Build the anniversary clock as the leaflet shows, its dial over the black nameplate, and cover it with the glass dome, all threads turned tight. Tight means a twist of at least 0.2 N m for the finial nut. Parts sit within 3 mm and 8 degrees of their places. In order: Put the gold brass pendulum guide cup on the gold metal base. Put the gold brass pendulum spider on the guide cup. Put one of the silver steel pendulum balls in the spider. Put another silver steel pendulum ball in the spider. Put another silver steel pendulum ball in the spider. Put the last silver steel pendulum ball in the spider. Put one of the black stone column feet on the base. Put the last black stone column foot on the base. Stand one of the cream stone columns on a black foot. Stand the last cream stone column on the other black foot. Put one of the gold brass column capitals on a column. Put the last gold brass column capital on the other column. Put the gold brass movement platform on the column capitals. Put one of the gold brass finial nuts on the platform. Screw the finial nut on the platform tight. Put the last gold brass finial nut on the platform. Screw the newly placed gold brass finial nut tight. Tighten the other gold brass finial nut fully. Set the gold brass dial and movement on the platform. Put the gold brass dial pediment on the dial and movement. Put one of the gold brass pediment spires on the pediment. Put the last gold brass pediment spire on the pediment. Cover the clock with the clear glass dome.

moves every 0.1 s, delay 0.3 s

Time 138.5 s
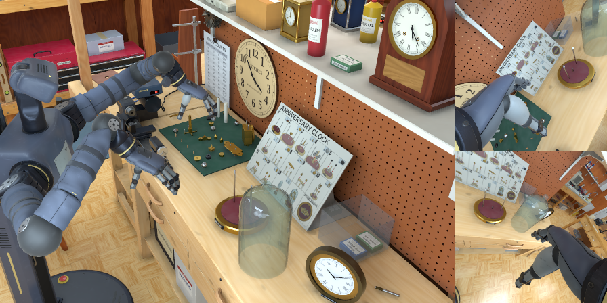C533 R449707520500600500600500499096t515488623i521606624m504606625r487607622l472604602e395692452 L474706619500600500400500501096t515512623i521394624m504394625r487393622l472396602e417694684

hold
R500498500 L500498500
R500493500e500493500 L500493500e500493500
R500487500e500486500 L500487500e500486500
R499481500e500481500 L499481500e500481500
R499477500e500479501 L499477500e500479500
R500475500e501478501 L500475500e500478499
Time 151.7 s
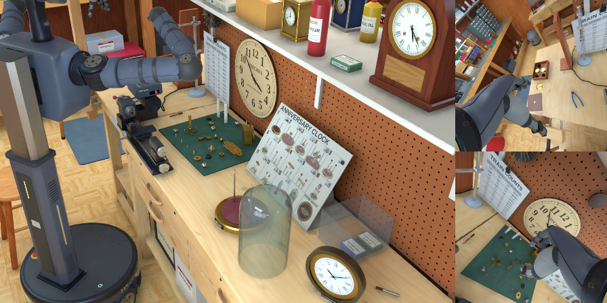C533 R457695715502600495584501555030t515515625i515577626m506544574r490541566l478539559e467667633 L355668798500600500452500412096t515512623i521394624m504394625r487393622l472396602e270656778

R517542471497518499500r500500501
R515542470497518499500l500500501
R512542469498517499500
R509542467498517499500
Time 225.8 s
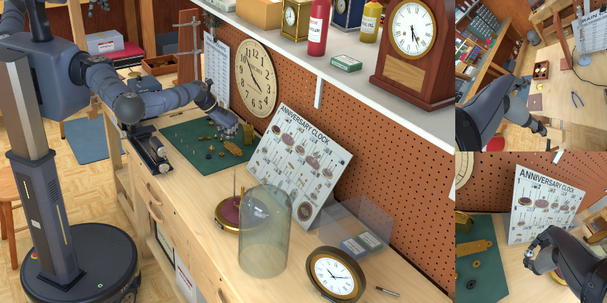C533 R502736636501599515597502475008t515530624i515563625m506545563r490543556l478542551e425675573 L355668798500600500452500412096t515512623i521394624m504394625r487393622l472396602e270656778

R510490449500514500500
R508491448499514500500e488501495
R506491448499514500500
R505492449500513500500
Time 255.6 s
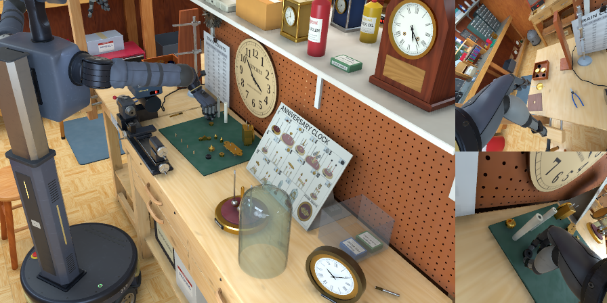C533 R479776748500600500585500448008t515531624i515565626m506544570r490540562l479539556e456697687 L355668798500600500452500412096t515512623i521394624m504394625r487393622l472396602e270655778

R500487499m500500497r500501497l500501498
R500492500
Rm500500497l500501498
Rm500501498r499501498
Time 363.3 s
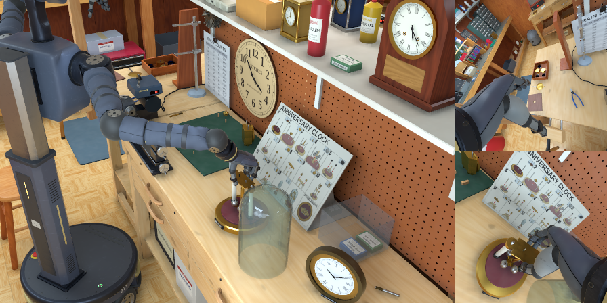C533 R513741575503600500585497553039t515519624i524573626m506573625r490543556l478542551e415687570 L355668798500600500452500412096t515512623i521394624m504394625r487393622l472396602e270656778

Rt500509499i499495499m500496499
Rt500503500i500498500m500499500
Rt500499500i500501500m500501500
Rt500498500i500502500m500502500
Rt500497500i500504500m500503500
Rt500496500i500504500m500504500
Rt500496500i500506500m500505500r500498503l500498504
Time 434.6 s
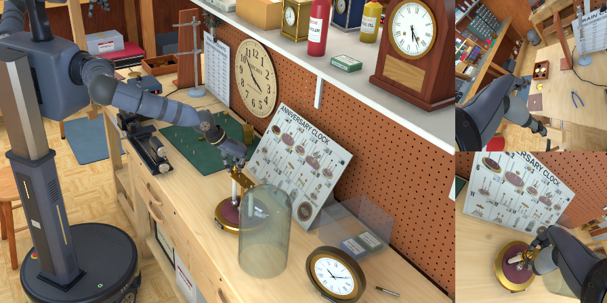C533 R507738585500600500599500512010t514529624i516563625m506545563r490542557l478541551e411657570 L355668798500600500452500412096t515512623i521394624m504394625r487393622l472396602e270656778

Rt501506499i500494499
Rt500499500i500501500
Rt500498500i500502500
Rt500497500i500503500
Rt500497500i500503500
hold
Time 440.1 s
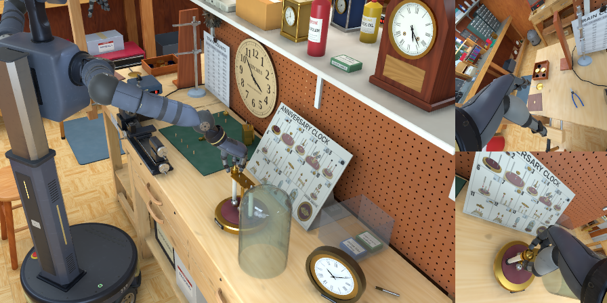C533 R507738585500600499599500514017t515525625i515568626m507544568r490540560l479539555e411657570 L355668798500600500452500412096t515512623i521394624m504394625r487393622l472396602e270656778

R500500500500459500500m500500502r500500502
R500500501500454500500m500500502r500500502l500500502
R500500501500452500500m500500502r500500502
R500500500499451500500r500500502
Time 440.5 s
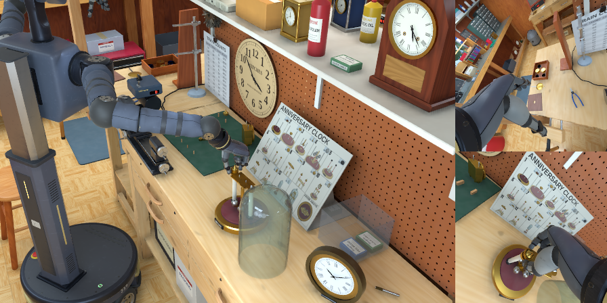C533 R507738585500600500582501557016t515525625i515569626m506545571r490540563l479539558e410674567 L354668797500600500452500412096t515512623i521394624m504394625r487393622l472396602e270656778

R500500500499450500500
R499500500499458501500m500499501
R499499501499478501500
R499500500499493501500m500499501
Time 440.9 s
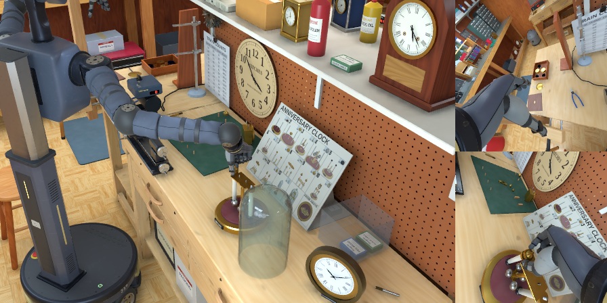C533 R507738585501600500523500597016t515525625i515569626m506544573r490540566l478539560e425685574 L355668798500600500452500412096t515512623i521394624m504394625r487393622l472396602e270656778

R499500499
Rt500501500i500493500
hold
Ri501493500
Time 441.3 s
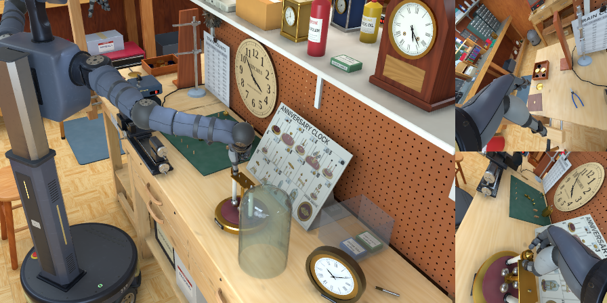C533 R506738586500600501493500600016t515525625i515569626m506543574r490540566l478539560e437684582 L355668798500600500452500412096t515512623i521394624m504394625r487393622l472396602e271656778

Rt500501500
Rt500506499i501493498
Rt501512497i502489496m500500497r500500497l501500497
R500500499t501515496i502486495
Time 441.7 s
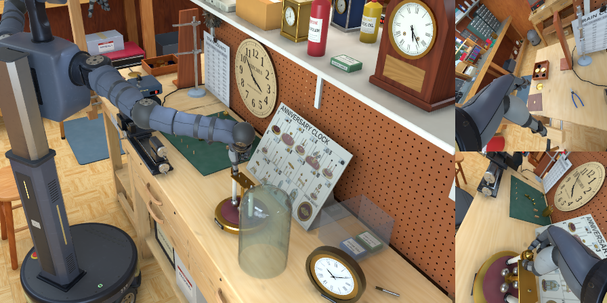C533 R507738586500600500494500600013t515525625i515563626m506543574r490540566l478539560e438684582 L355668798500600500452500412096t515512623i521394624m504394625r487393622l472396602e270656778

Rm500500497r500500497
R500500499500508500500i502486496m500500497r500500497l501500497
R500500499500528500500m500500497r500500497e469499479
R500500499500545500500m500500497
R499500499500550499500m500500497r500500497l500500498
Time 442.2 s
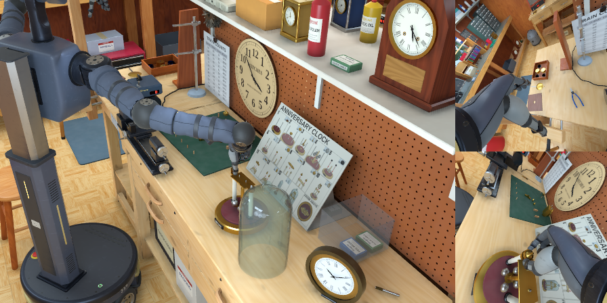C533 R507738586500600500495500600010t515528624i516562626m506543571r490540563l479539557e436684581 L355668798500600500452500412096t515512623i521394624m504394625r487393622l472396602e270656778

R500500499500550499500
R500500499500549499500t503512497m500500497r500501497l500501498e461476484 Le500500500
R500500499500546499500
R499499499501538499500m500500497l500501499
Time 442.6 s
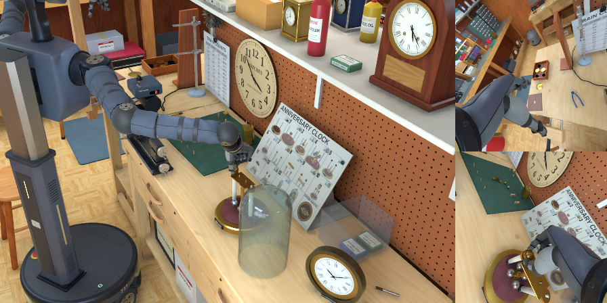C533 R507738586500600499548501588010t514528624i516562626m506544568r490540560l479539554e421683572 L354668798500600500452500412096t515512623i521394624m504394625r487393622l472396602e270656778

R499500499500532499500
R500500499500530500500m500501498r499501499l500501499
R499499500500522500500
R499500501
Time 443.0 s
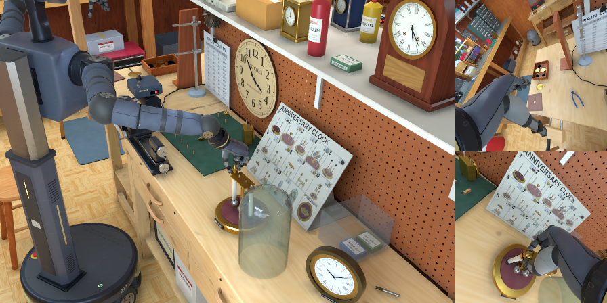C533 R507738585500600500592500539010t515528624i516562626m507544565r491541557l479540552e409670567 L355668798500600500452500412096t515512623i521394624m504394625r487393622l472396602e270656778

Rm500501500r500502499l500501499
hold
hold
R499500500500500500500t501506499i500493498r500499500
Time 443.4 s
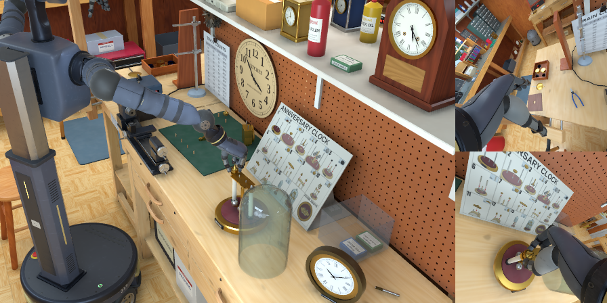C533 R507738585500600500600500508010t515528624i516562626m507545563r490541556l478541551e412654571 L355668798500600500452500412096t515512623i521394624m504394625r487393622l472396602e270656778

Rt500499500i500501500m500499500l500499501
Rt500498500i500502500
Rt500497500i500503500
Rt500496500i500503500
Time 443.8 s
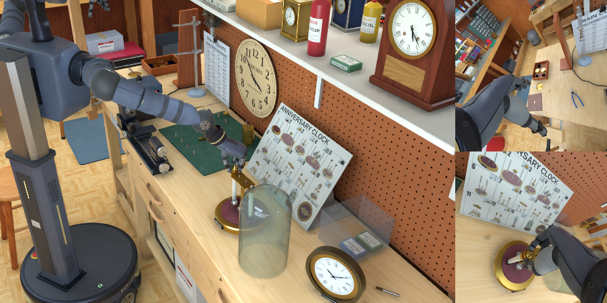C533 R507738585500600500600500509011t515528624i516562626m507545563r490543556l478542551e412654571 L355668798500600500452500412096t515512623i521394624m504394625r487393622l472396602e270656778

Rt500498500
Rt500501500i500504500m500500502r500500502l501500501
Rt500501500m500499506r500500504l501499504
Rt500501500i499501499r500499503l501499503
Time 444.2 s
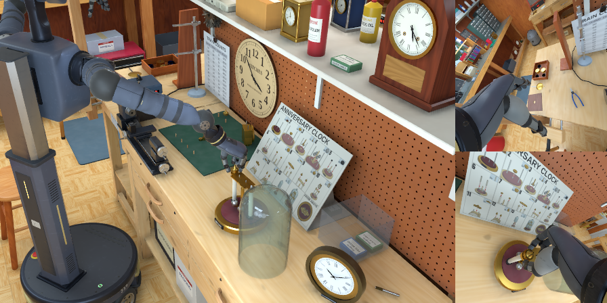C533 R507738585500600500600500509015t515525624i516566626m507544563r490542556l478541551e412654571 L355668798500600500452500412096t515512623i521394624m504394625r487393622l472396602e270656778

Rm500500506r500499506l501498503
R500499500500493500500m500500506l501498503
R500499500500481500500r500500504
R500500499500474500500m500500502r500500502l500500502
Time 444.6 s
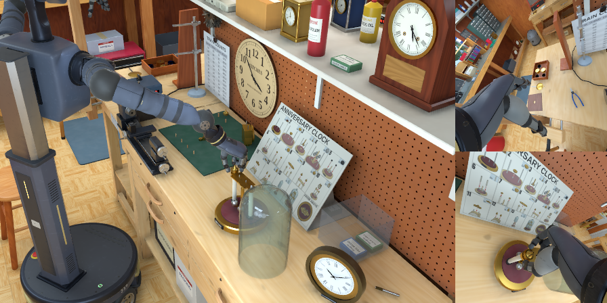C533 R507738585500600500600500508016t515525624i515569626m507543568r490541560l479540554e412654571 L355668798500600500452500412096t515512623i521394624m504394625r487393622l472396602e270656778

R500501500500471500500m500500502r500500502
R500500500500464500500r500500502l500500501
R500500501500458500500l500500501
R500500501500453500500l500500501
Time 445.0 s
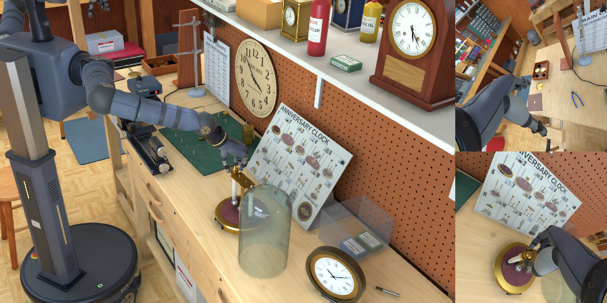C533 R507738585500600500595500532016t515525624i515569625m507543573r490540564l479538557e409667568 L355668798500600500452500412096t515512623i521394624m504394625r487393622l472396602e270656778

R500500500499449500500l500501501
R500500500499447500500
R500500501499447501500
R500500501499461501500
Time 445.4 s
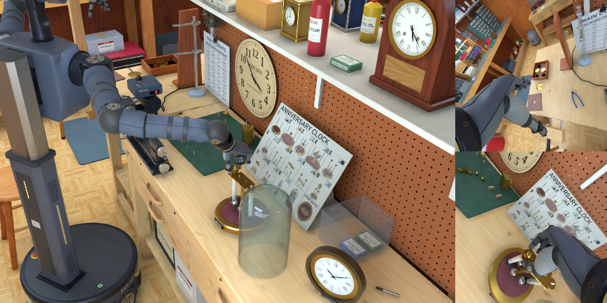C533 R507738585500600500559500581016t515525624i515569625m507543574r490540566l479539559e417682570 L355668798500600500452500412096t515512623i521394624m504394625r487393622l472396602e270656778

R500499501499483501500
R498499499499496501500
Rt500501500
Rt500505500i500495500
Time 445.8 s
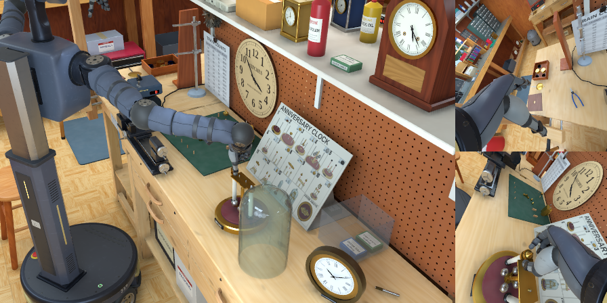C533 R507738586501600501491499600016t515525624i515569625m507543574r490540566l479539559e438684582 L355668798500600500452500412096t515512623i521394624m504394625r487393622l472396602e270656778

R501501500
Rt500505500i500495500
Rt500499500i501495500
Rt500502500i500499500
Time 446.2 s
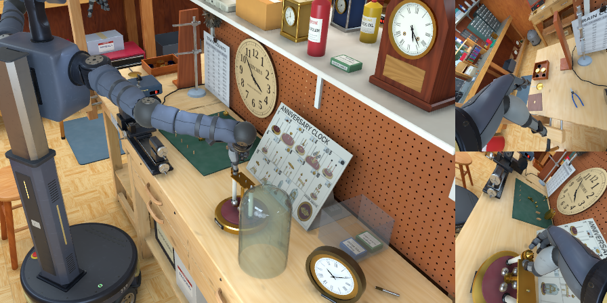C533 R506737586500600500487500599014t515526624i515568625m507543574r490540566l479539559e439683583 L354668797500600500452500412096t515512623i521394624m504394625r487393622l472396602e270656778

Rt501507498i501494498m500500499r500500499
Rt501513497i501490497m500500497r500500497l500500497
Rt501515496i502488496l501500497
R500500500500514500500m500500497r500500497
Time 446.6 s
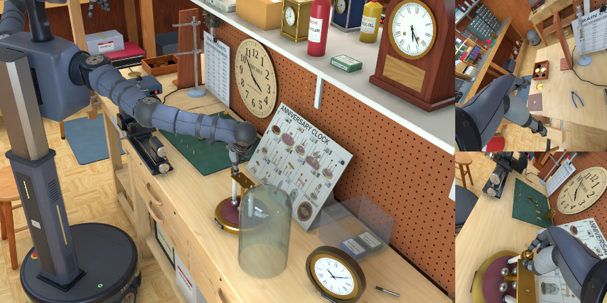C533 R507737586500600500488500599012t515527625i515564626m507543574r490540566l479539559e439683583 L355668798500600500452500412096t515512623i521394624m504394625r487393622l472396602e270656778

R500500500500534500500m500500497r500500497l501501498e464499473
R499500499500547500500m500500497l501500498
R499500499500551499500m500500497r500500497l500500498
R500500500500550499500t502514496m500500497r500500497l500500498
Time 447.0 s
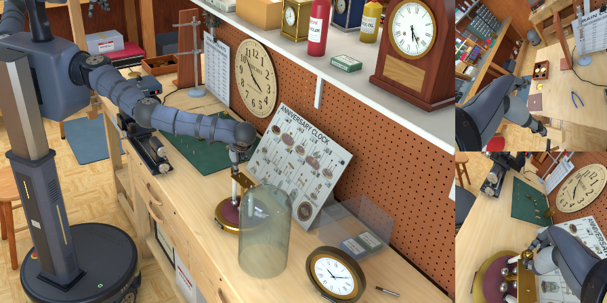C533 R507738586500600500496500600009t515528624i516563625m507543572r490540563l479539557e437684581 L355668798500600500452500412096t515512623i521394624m504394625r487393622l472396602e270656778

R501500500501549499500
R500500500501545499500t503513497i501488497m500500497r500501497l500501498
R500499500500538499500
R501499499500533499500m500500497l500501498
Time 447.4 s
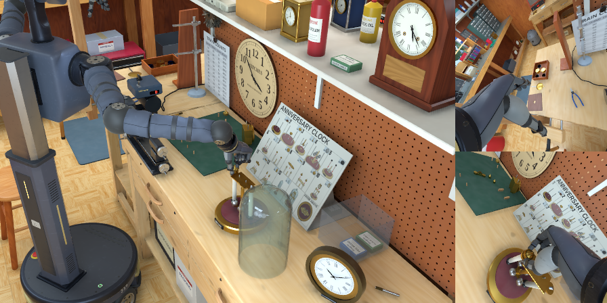C533 R507738585499600499564501577009t514529624i516563625m507543568r490540560l479540554e416681569 L354668797500600500452500412096t515512623i521394624m504394625r487393622l472396602e271656778

R500500500500527499500i502487496m500501498r499501499
R500500500500515500500e507471508
hold
Rt502513496m499501499r500501499l500501500
